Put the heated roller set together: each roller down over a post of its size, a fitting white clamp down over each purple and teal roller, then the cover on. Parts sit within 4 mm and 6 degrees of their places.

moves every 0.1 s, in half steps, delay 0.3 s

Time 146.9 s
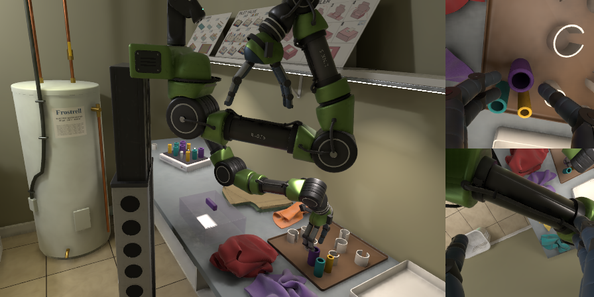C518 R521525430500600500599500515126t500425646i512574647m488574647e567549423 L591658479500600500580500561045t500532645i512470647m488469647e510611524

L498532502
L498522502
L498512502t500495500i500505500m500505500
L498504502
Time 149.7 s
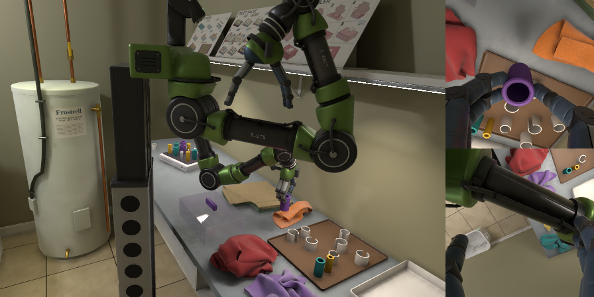C518 R521525430500600500599500515126t500425646i512574647m488574647e566549423 L569637529500600499566500575029t500523644i512477646m488476646e494628548

L440498628502480502500
L440496628502478500500
L438496628502478500500
L436496628502476500500
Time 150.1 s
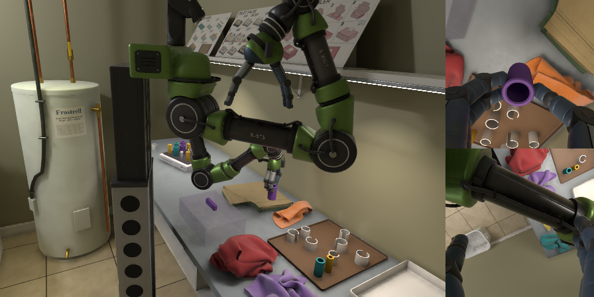C518 R521525430500600500599500515126t500425646i512574647m488574647e566549422 L559636550500600499557501582029t500523644i512477646m488476646e484632557

L436496626502474502500
L434496626502470502500
L434494624502468500500
L432494622502468500500
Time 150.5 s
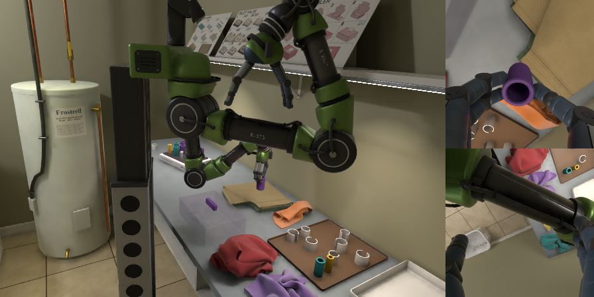C518 R521525430500600500599500515126t500425646i512574647m488574647e566549422 L548636572500600499546500589029t500523644i512477646m488476646e474634563

L428494620502466500500
L424494620502464500500
L419494618502462502500
L417494616502460502500
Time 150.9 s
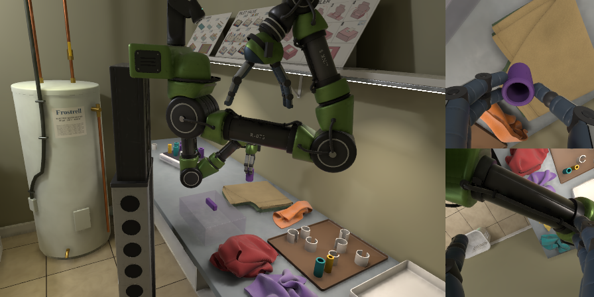C518 R521525431500600500599500515126t500425646i512574647m488574647e566549422 L537635593500600499529501596029t500523644i512477646m488476646e467635565

L415494613502458502500
L411494609502458500500
L409494607502458500500
L407494607502460502500
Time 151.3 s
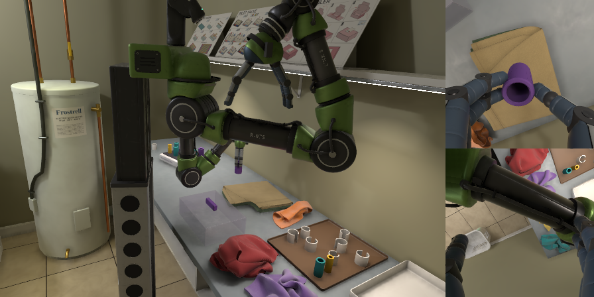C518 R521525431500600500599500515126t500425646i512574647m488574647e566549422 L523634613500600499507501600029t500523644i512477646m488476646e464635565

L405494605502460502500
L405496603502460502500
L409496597502460502500
L417496588502458502500
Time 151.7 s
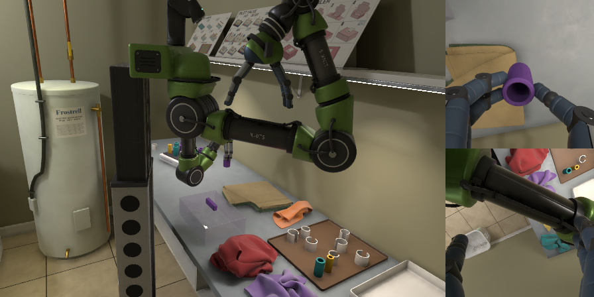C518 R521525431500600500599500515126t500425646i512574647m488574647e566549422 L508633631500600499482501598029t500523644i512477646m488476646e465635568

L420496582502454502500
L420496580502452502500
L418496582500452502500
L416496584500452500500
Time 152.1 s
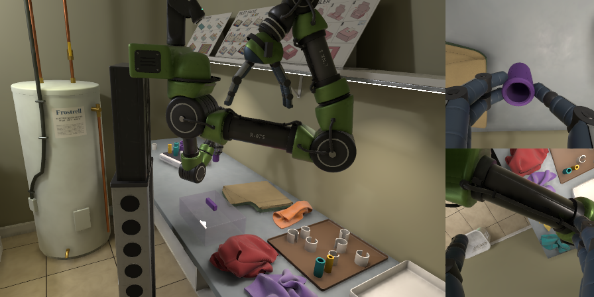C518 R521525431500600500599500515126t500425646i512574647m488574647e566549423 L493632647500600499459501591029t500523644i512477646m488476646e468634574

L415496587502452500500
L413496587502452502500
L413496587502452502500
L413496587500452502500
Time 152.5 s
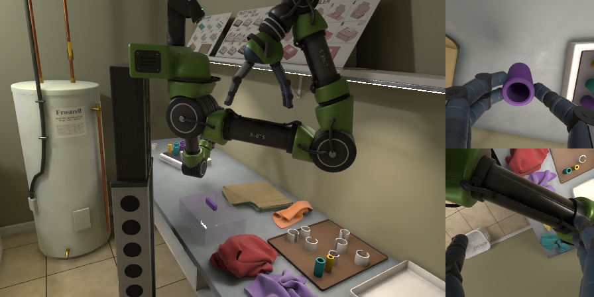C518 R521525431500600500599500515126t500425646i512574647m488574647e566549423 L479632661501600499435501576029t500523644i512477646m488476646e469632584

L414498585502452502500
L416500584502452502500
L419504586502456500500
L419508588500464500500
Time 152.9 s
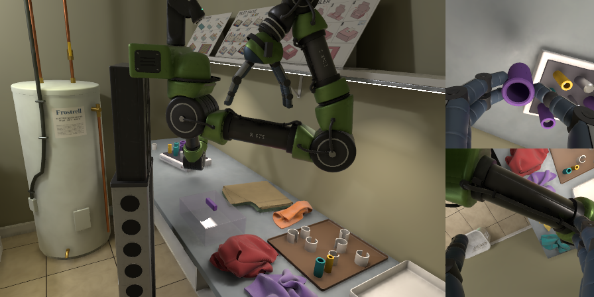C518 R521525431500600500599500515126t500425646i512574647m488574647e566549423 L464631676500600499416501554029t500523644i512477646m488476646e468629597

L419514592500476500500
L419520596
L431522588
L446518570
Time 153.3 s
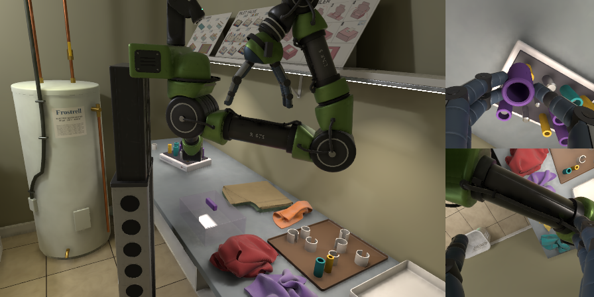C518 R521525431500600500599500515126t500425646i512574647m488574647e566549423 L450632691500600499405501532029t500523644i512477646m488476646e464623611

L467512543
hold
L494500504
hold
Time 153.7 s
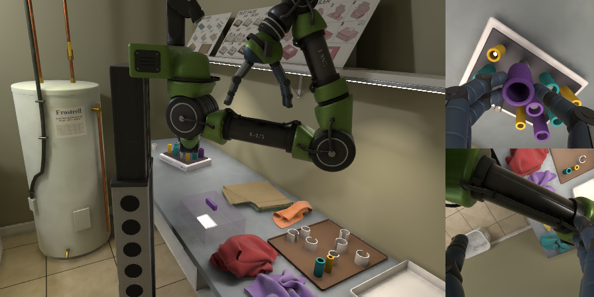C518 R521524431500600500599500515126t500425646i512574647m488574647e566549423 L439636705500600498404501529029t500523644i512477646m488476646e460615621

L498498498502500500500
hold
L500506496
L500520494502500500500
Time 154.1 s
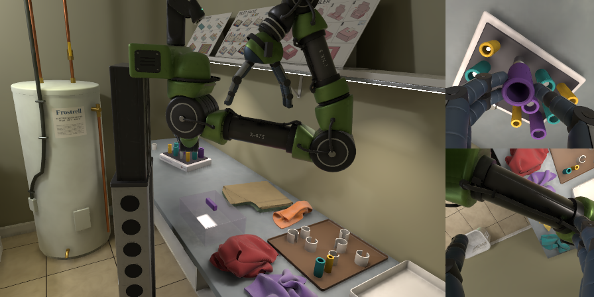C518 R521525431500600500599500515126t500425646i512574647m488574647e566549423 L437637707500600499404500529029t500523644i512477646m488476646e459614623

L500532492
L498538494
L498540496t500491498i500510497m500511497
L496548498
